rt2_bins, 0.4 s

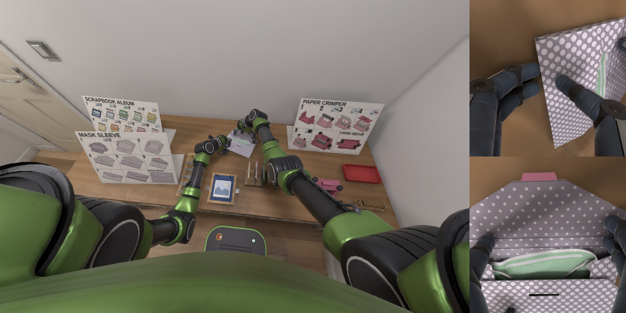R 714 8 17, 11 -4 -99, -29 -96 1, 118, tips 0 -68 146, 12 67 147, -12 68 146. L 615 108 21, 34 -21 -92, 76 -52 40, 16, tips 0 17 145, 12 -16 147, -12 -15 147. Base. Head 6 60. Camera 101 8 826, 49 5 -87, 10 -99 0

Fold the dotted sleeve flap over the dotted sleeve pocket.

0 128 128 126 128 128 128 17 128 128 127 128 128 128 128 128 128 128 129 130 122 113 128 224 128 128 128 128 128 128 128 128 128 128 128 128 128 128
